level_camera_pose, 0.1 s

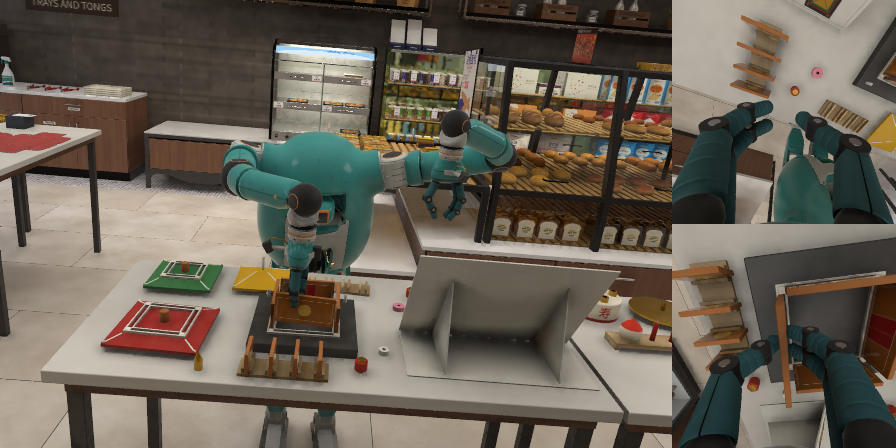R -46 562 1113, -4 100 2, 6 -2 100, 3, tips 0 -11 145, 12 9 147, -12 10 147. L 313 415 1378, 0 100 0, -95 0 -32, 24, tips 0 21 145, 12 -20 147, -12 -20 147. Base. Camera 678, 3 32 95, 100 -8 0
R489640528496600502506498600003t500500500i500500500m500500500 L578604595500600500405500468024t500500500i500500500m500500500 B500500500

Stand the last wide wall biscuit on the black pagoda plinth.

R489642529497600502502498600000t500512494i500490496m500491497 L578604595500600500405500468025
